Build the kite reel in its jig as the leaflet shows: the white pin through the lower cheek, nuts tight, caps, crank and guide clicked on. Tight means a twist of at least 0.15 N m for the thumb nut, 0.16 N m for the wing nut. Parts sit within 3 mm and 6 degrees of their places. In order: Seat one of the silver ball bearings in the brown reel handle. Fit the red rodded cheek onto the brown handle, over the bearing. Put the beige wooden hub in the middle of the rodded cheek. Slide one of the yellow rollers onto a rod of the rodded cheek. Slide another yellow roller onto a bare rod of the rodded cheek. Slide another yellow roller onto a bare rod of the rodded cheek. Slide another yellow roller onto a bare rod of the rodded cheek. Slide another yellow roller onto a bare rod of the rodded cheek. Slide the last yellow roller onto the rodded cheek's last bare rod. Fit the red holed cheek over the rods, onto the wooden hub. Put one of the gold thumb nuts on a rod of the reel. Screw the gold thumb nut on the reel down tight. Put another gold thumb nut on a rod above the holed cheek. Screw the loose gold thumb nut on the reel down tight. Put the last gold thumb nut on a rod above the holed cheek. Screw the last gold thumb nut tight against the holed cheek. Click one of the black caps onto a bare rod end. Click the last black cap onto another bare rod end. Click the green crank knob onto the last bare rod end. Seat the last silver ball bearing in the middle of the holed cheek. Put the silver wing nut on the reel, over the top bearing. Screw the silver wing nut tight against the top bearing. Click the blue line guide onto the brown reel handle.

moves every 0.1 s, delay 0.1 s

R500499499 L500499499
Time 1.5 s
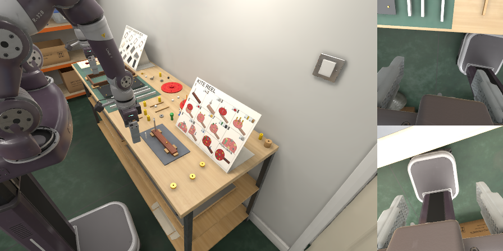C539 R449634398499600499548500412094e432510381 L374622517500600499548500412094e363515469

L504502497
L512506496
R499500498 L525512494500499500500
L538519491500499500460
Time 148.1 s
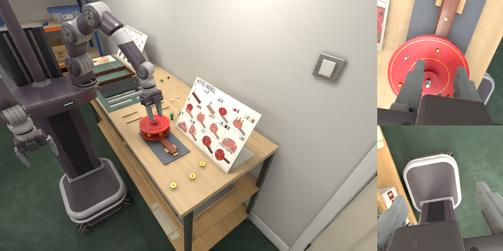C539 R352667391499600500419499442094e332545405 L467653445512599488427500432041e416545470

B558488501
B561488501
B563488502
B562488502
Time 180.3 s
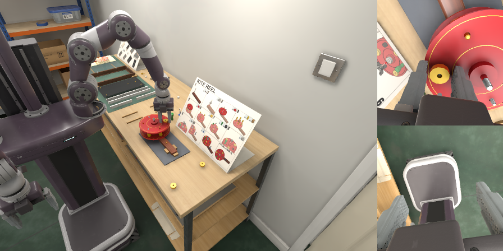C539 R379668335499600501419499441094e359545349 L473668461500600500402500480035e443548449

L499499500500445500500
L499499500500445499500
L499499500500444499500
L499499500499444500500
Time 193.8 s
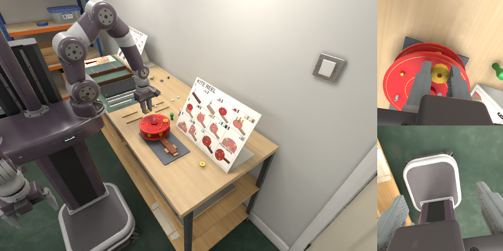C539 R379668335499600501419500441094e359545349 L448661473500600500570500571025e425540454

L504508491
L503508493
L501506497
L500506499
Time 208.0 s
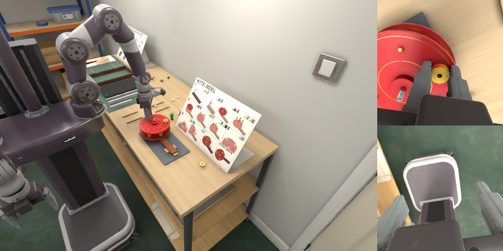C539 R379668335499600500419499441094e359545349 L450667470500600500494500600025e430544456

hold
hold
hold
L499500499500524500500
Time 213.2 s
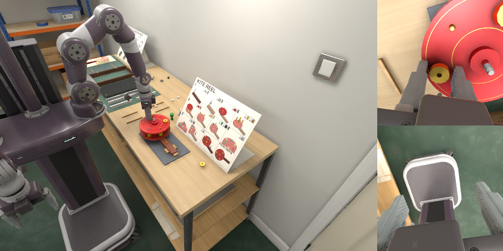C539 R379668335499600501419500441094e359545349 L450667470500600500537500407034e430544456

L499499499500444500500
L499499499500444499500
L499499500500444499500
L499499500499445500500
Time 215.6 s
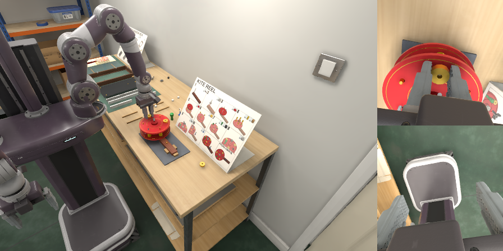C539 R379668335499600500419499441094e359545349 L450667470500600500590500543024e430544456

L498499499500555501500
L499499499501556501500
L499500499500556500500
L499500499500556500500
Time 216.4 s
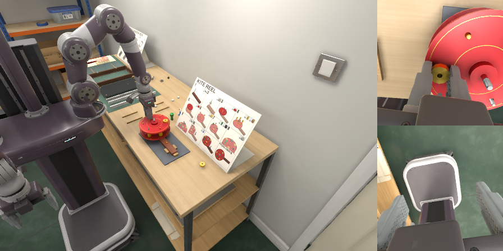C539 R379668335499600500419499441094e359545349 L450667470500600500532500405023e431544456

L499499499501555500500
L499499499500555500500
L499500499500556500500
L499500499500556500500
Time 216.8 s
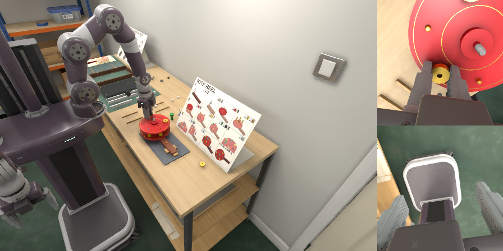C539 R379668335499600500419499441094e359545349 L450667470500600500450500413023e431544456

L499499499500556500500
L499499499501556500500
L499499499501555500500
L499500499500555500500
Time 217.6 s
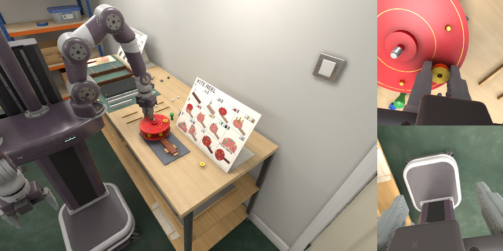C539 R379668335499600500419499441094e359545349 L450667470500600500414500550023e431544456

hold
hold
L498499499500500500500
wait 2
L499500499500500500514
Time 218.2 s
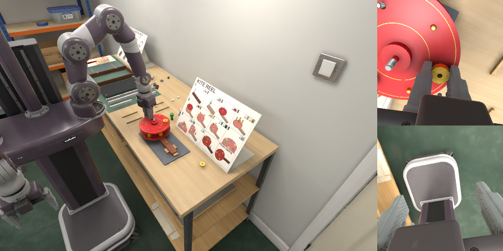C539 R379668335499600500419499441094e359545349 L450667470500600500425500566023e430544456

L499500499500500500512
hold
hold
L499499500500496500500
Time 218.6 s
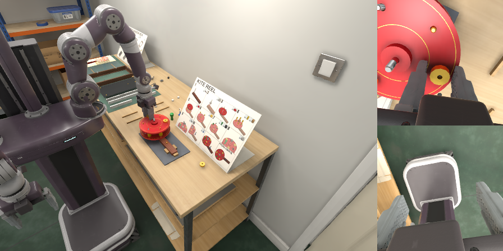C539 R379668335499600501419500441094e359545349 L450668470500600500425500566035e431544456

L499499500500476500500
L499499500500456499500
L499499500500447499500
L499499500499444500500
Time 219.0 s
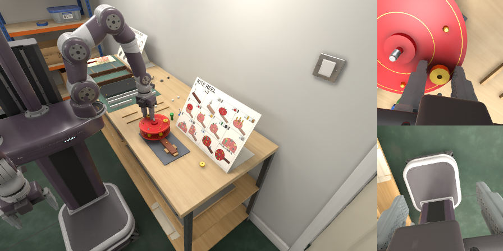C539 R379668335499600500419499441094e359545349 L450668470501600500403501526035e431544456

L499499499499444500500
L499499500500444500500
L499499500500445500500
L499499499500445500500
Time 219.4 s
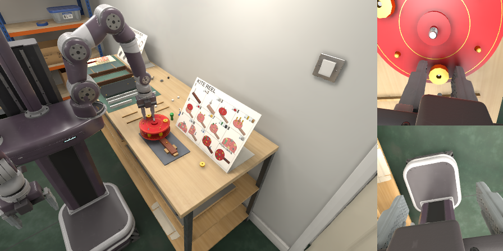C539 R379668335499600500419499441094e359545349 L450668470500600500411500454035e431544456

L499499499500444500500
L499499500499444499500
L499499500499444499500
Re501500500 L499499500500445500500e498501498
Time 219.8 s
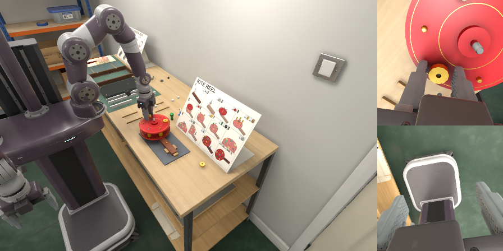C539 R379668335499600501419499441094e359545349 L450667470500600500486500401035e431544456

L499499500500445500500
L500499499500444500500
L500499499499444500500
L499499500499444499500
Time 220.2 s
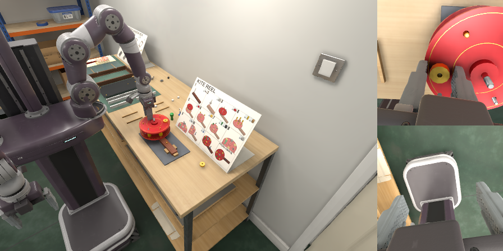C539 R379668335499600501419500441094e360544349 L450667470499600500565501424035e430545456

L499499500500444499500
L499499500500445500500
L499499500500445500500
L499500500500444499500
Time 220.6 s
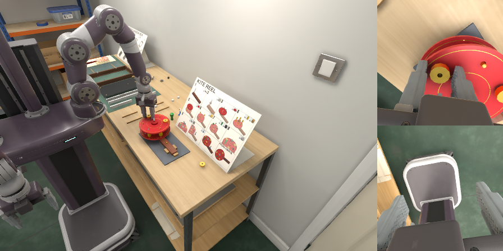C539 R379668335499600500419500441094e360544349 L450667470499600500600501498035e430545456

L499500499500444499500
L499499499499445500500
L499498500499445500500
L499499500500444499500
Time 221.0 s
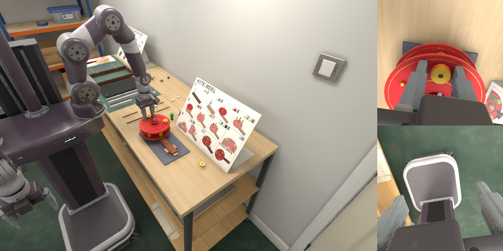C539 R379668335499600501419500441094e360544349 L450668470500600500575501566035e430545456

L499500499500444499500
L499499500500449500465
L499499500500468500500
hold
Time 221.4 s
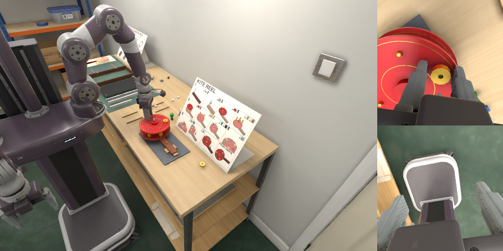C539 R379668335499600501419500441094e360544349 L450667470500600500497500600023e430544456

hold
L499499499500500500500
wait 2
L499500499500522500500
L499500499500544500500
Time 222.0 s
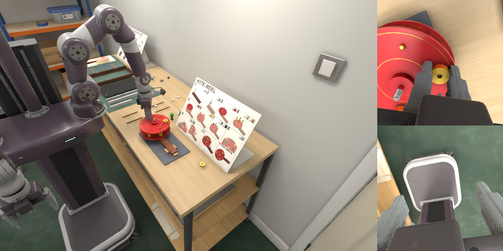C539 R379668335499600500419499441094e360544349 L450667470500600500497500600023e430544456

L499500499500552500500
L499500499501553500500
L499500499501552500500
L499500499500552500500
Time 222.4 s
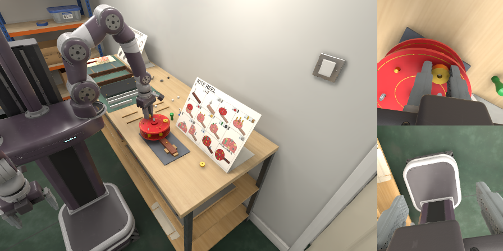C539 R379668335499600500419499441094e360544349 L450667470500600500561500579023e430544456

L499500499500552500500
L499500499500552500500
L499500499500552500500
L499500499500552500500
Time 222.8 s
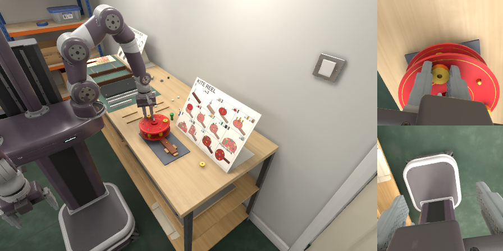C539 R379668335499600500419499441094e360544349 L450668470500600500600500503023e430545456

L499500499501552500500
L499499499501552500500
L499499499500552500500
L499500499500552501500
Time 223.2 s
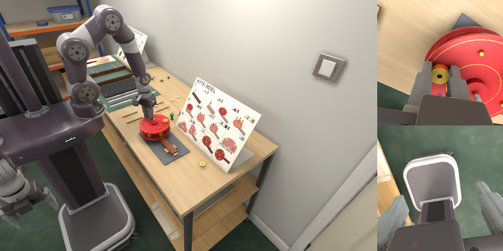C539 R379668335499600500419499441094e360544349 L450668470500600500578500438023e430545456

L499500499500552500500
L499499499500552500500
L499499499500552500500
L499499499500552500500
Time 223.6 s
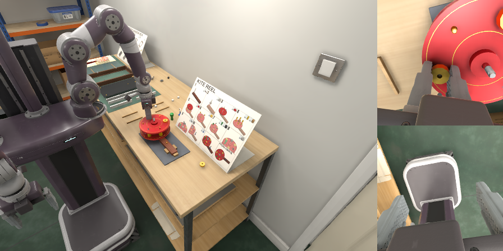C539 R379668335499600500419499441094e360544349 L450668470500600500511500401023e430545456

L499499499500552500500
L499499499500552500500
L499499499500552500500
L499499499500553500500
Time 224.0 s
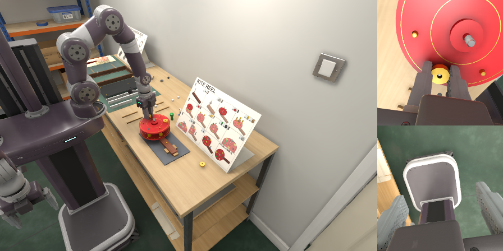C539 R379668335499600500419499441094e360544349 L450668470500600500430500429023e430545456

L499500499500552500500
L498500499500553500500
L497500499500553500500
L497499499501550500500
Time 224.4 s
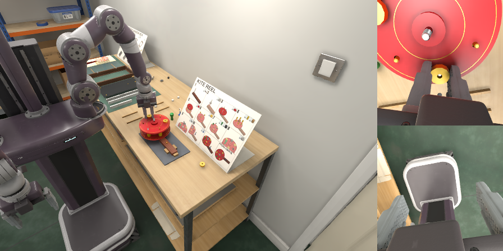C539 R379668335499600500419499441094e359544349 L451668470501600500400501499026e430545456

L498499499501532500500
L498499499500512501500
hold
hold
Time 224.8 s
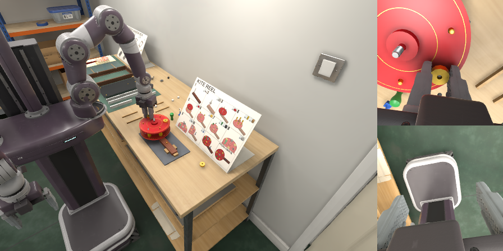C539 R379668335499600501419500441094e359544349 L450668470500600500407500536023e430545456

L499499500500500499513
hold
L499499500500500500500
hold
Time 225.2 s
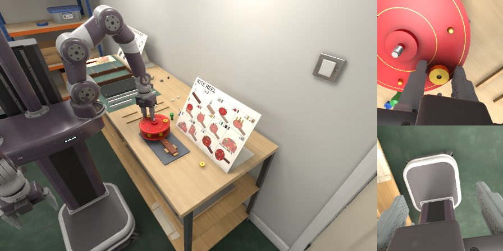C539 R379668335499600500419499441094e360544349 L450668470501600500407501536036e430545456

hold
hold
L499490500
L501481498500499500500
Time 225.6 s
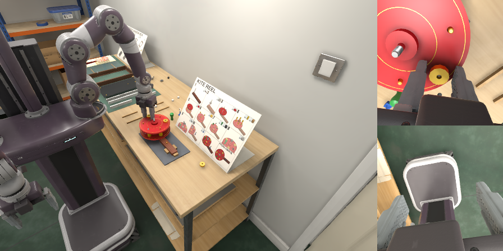C539 R379668335499600500419499441094e360544349 L450666470500600500407500536036e429544455

L510474489500495500500
L521474479500489500500
L533486470499484500500
L542499463499480500505
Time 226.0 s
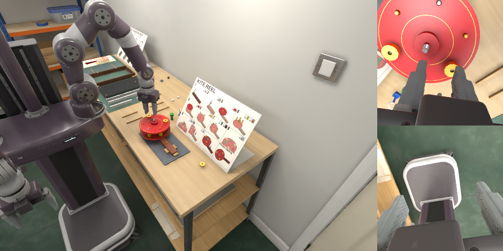C539 R378668335499600500419500441094e360544349 L459657462500600501402500522036e428539447

L546506460499477500500
L546506459499475499500
L545506458499473499500
L544506458499472499500
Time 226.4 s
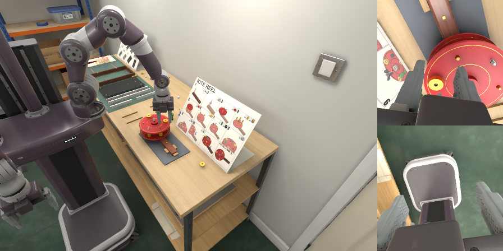C539 R379668335499600500419499441094e360544349 L479660445499600501401499485041e441545439

L544507459498472499500
L544507459498472499500
L543509458499472499500
L542510457499473498500
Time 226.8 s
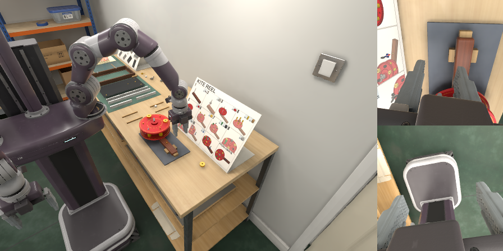C539 R379668335499600500419499441094e359544349 L496663430499600501413499450041e450551432

L541512456499476498500
L538513457499478499500
L532514462499482499500
L524514470499487499500
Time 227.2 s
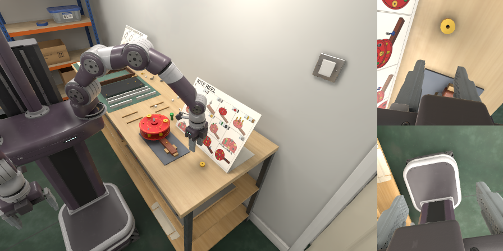C539 R379668334499600501419500441094e359544349 L515670410499600501438500421041e464567420

L514513482499492498500
L506511492499496498500
L501506498
hold
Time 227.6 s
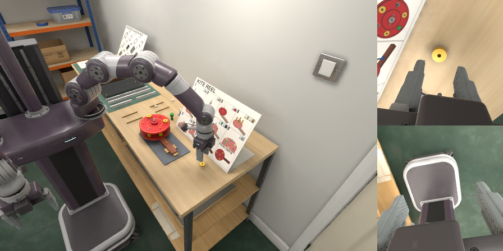C539 R379668335499600501419500441094e359544349 L519674405500600500444500417041e466572417

L499500500
L499500500500500500500
L499499500
hold
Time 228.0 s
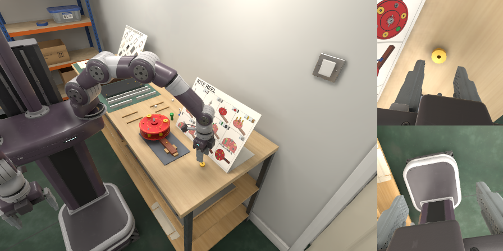C539 R379668335499600501419500441094e359544349 L519675405500600500444500417041e466573417

hold
hold
hold
L499498501
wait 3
L498507501
L499516501
